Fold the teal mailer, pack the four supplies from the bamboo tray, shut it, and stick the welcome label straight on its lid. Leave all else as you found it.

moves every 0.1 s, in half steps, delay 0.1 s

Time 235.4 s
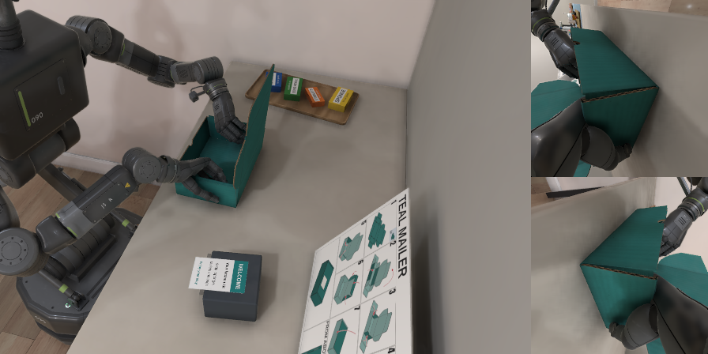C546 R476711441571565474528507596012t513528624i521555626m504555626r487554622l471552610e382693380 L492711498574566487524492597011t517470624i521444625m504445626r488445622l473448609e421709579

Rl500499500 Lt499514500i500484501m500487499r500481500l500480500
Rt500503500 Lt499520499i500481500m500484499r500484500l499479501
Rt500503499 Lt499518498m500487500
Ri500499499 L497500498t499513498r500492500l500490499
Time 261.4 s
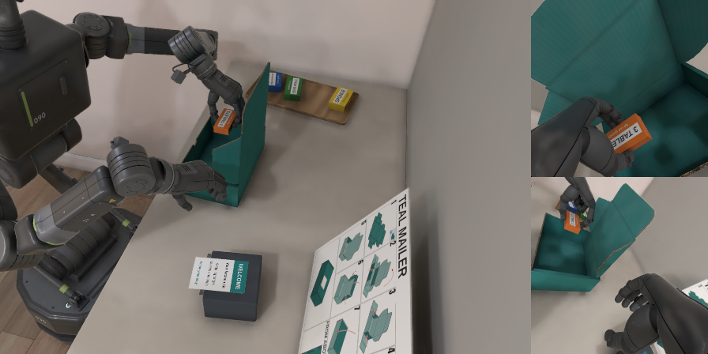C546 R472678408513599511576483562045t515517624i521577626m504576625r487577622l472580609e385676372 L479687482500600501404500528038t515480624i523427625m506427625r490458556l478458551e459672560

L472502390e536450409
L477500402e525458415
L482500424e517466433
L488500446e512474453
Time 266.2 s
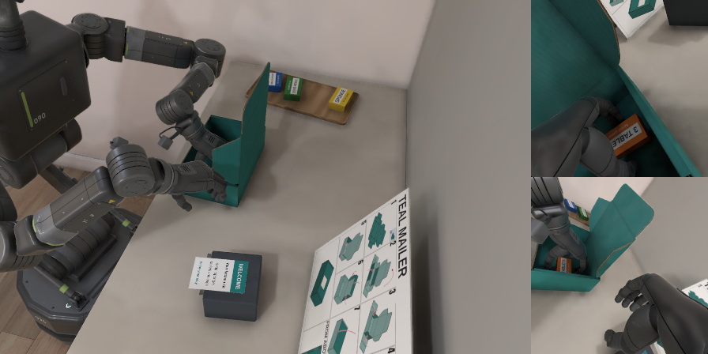C546 R471678408513599511576483562045t515517624i521577626m504576625r487577622l472580609e385676372 L474713458500600500404500528068t515495624i523412625m506412625r490460565l478460559e463674544

hold
L499496502r500500502l501501501
L499494502
L497484501
L498472499
L498454499
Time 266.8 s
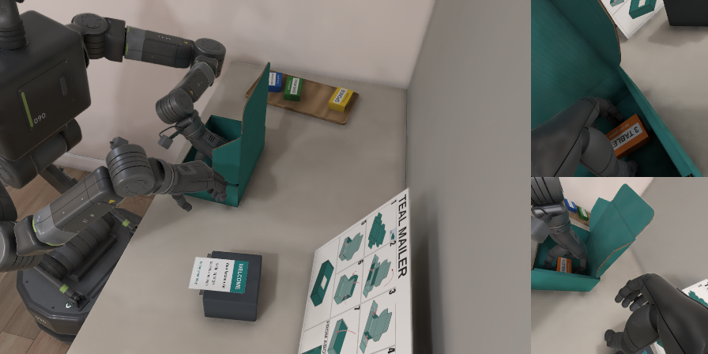C546 R471678408513599511576483562045t515517624i521577626m504576625r487577622l472580609e385676372 L474712459500600500404500528068t515495624i523412625m506412625r490460566l479461560e463673544

L498436499
L497420505
L500410512
L502414527e505454515
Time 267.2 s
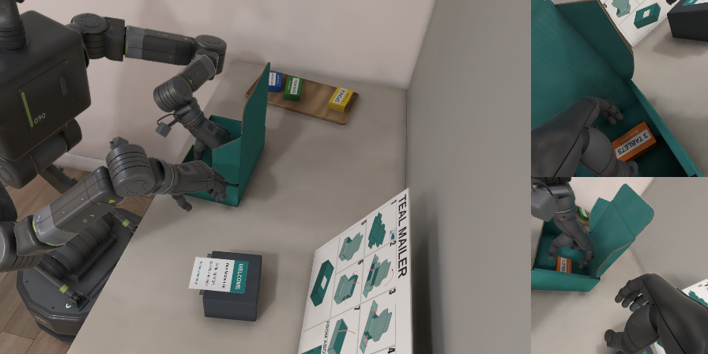C546 R471678408513599511576483562045t515517624i521577626m504576625r487577622l472580609e385676372 L474699459500600500404500528068t515495624i523412625m506412625r490460566l479461560e464667543

L506428548e499458537
L510450573
L513470594
L516486610
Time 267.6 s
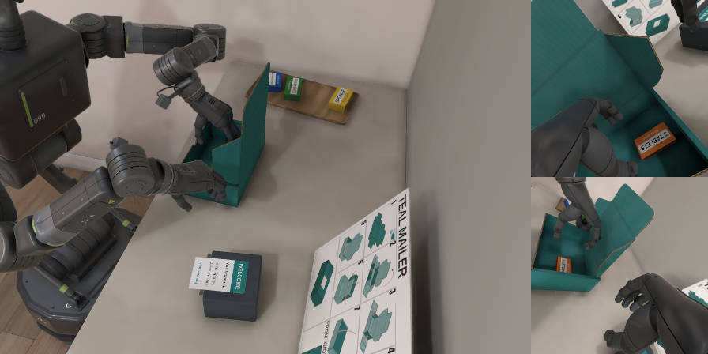C546 R471678408513599511576483562045t515517624i521577626m504576625r487577622l472580609e385676372 L476687469500600500404500528068t515495624i523412625m506412625r490460566l479461560e463661554

L516492617
L516496617
L518494618
L521496617e422480614
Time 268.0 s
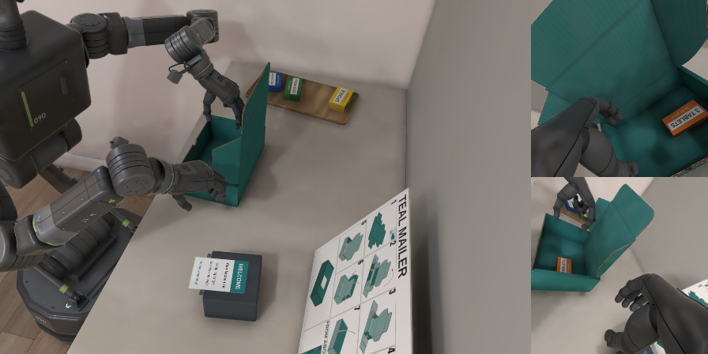C546 R471678408513599511576483562045t515517624i521577626m504576625r487577622l472580609e385676372 L480686491500600500404500528068t515495624i523412625m506412625r490460566l479461560e452660578

L522496616e416474601
L523496617500498500500
L527496614
L535498609500498500500
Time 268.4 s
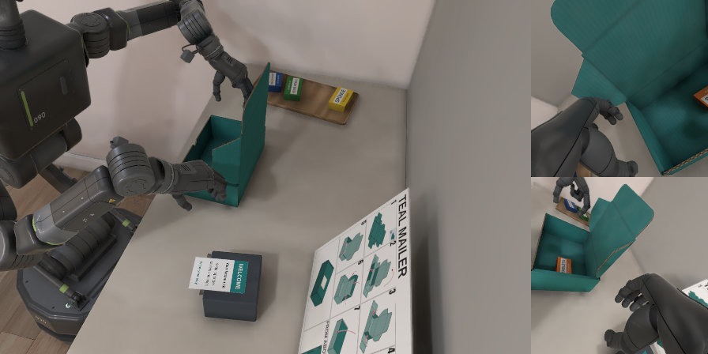C546 R471678408513599511576483562045t515517624i521577626m504576625r487577622l472580609e385676372 L485686514500600500404500528068t515495624i523412625m506412625r490460566l479461560e435655597

L543496603
L557498592500496500500
L571496580
L585498568500496500500
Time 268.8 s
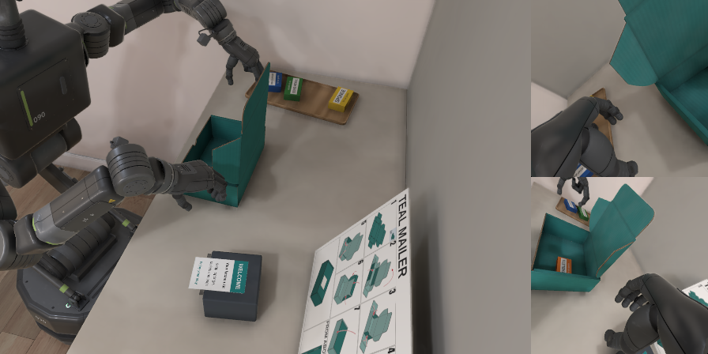C546 R471678408513599511576483562045t515517624i521577626m504576625r487577622l472580609e385676373 L494686533500600499404500526068t515495624i523412625m506412625r490460566l479461560e425652603

L596498558501496498500
L601502553501494498500
L597508556501492498500
L590518561501490498500
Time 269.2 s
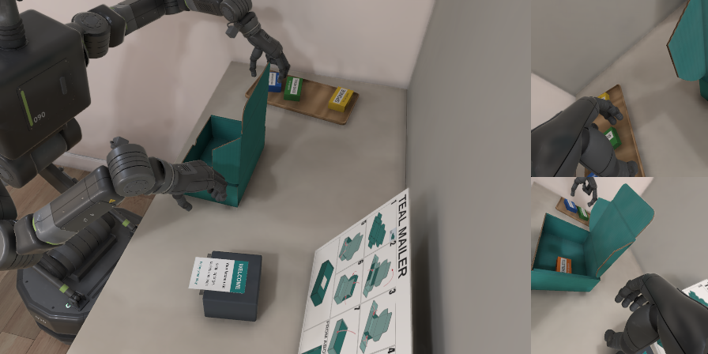C546 R472678408513599511576483562045t515517624i521577626m504576625r487577622l472580609e385676372 L513686545500600500403500524068t515495624i523412625m506412625r490460566l479461560e431654600

L578532561501490498500
L560542555501490498500
L543548545501492498500
L526544530501494498500
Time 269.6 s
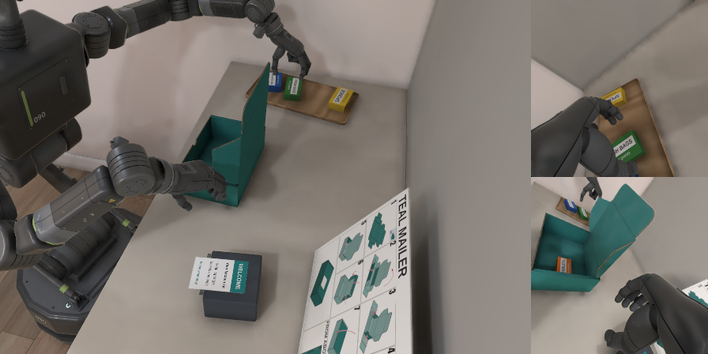C546 R471678408513599511576483562045t515517624i521577626m504576625r487577622l472580609e385676372 L528693557500600500401500517068t515495624i523412625m506412625r490460566l479461560e435657596

L514536515
L503524507
hold
hold
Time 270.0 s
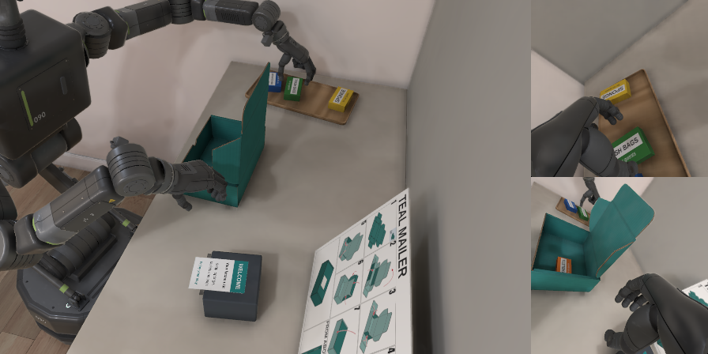C546 R471678408513599511576483562045t515517624i521577626m504576625r487577622l472580609e384676372 L531700560500600500401500516068t515495624i523412625m506412625r490460566l479461560e435658596

hold
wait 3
L498496496
hold
hold
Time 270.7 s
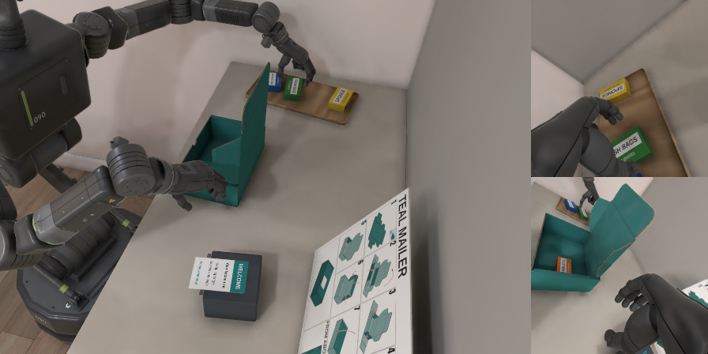C546 R471678408513599511576483562045t515517624i521577626m504576625r487577622l472580609e385676372 L531700560500600500401500515068t515495624i523412625m506412625r490460566l479461560e435658596

hold
L497504501
L497514505500498500500
L497528510
L497536510
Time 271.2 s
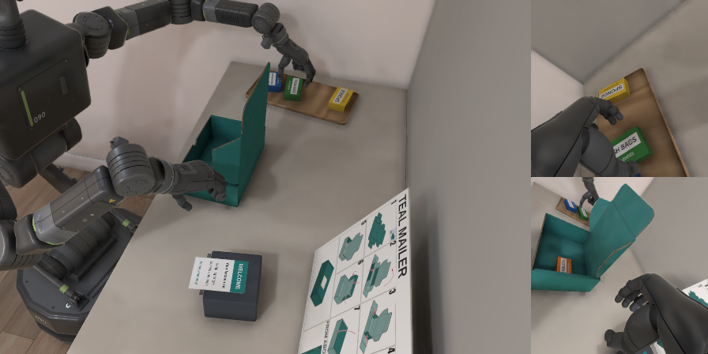C546 R471678408513599511576483562045t515517624i521577626m504576625r487577622l472580609e385676372 L531702560500600500401500515068t515495624i523412625m506412625r490460566l479461560e435659596

L496534507
L496530502e499498502
L497524501
L498522499
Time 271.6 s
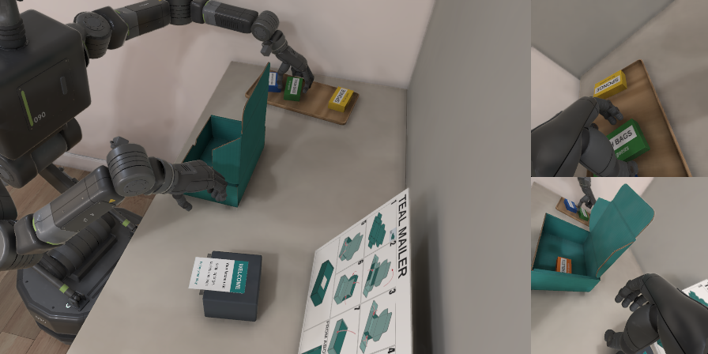C546 R471678408513599511576483562045t515517624i521577626m504576625r487577622l472580609e385676372 L530709562500600500401500515068t515495624i523412625m506412625r490460566l479461560e434659597

L498516499
L498512499
L498504499
hold
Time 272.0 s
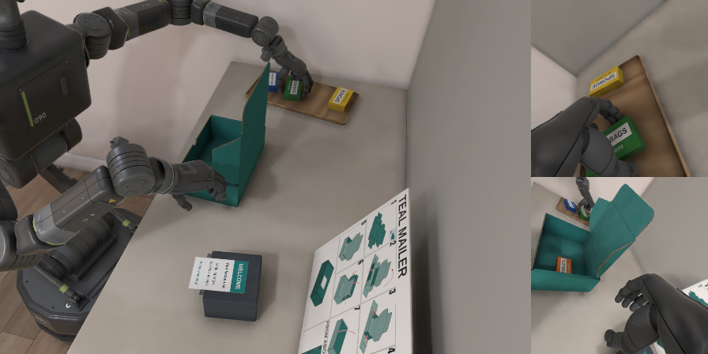C546 R471678408513599511576483562045t515517624i521577626m504576625r487577622l472580609e385676372 L531713562500600500401500515068t515495624i523412625m506412625r490460566l479461560e435659597

hold
Lt500496500i500504500m500503500
Lt500494500i500506500m500505500
Lt500494500m500505500
Lt500495500i500505500m500505500
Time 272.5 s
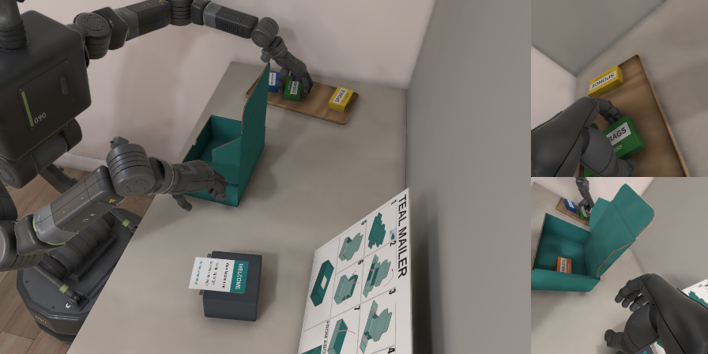C546 R471678408513599511576483562045t515517624i521577626m504576625r487577622l472580609e385676372 L531713561500600500401500515058t515490624i523417625m506416625r490460566l479461560e435659597

Lt500495500i500505500m500505500
Lt500496500i500505500m500505500
Lt500496500i500505500m500505500
Lt500499500i500500501m500501500
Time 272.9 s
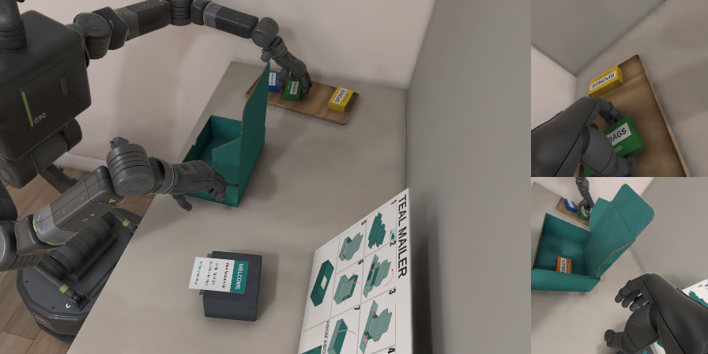C546 R471678408513599511576483562045t515517624i521577626m504576625r487577622l472580609e385676372 L531713561500600500401500515051t515488624i523422625m506421626r490460566l479461560e435659597

Lt500494500i500501500m500502499r500500499l500500499
Lt501489499i500503500m500503499r500500497l500500497
Lt501487499i500505499m500505499
Lt501489499r500500497l501500497
Lt500488499i499507499m500507499r500500497l501499497
hold
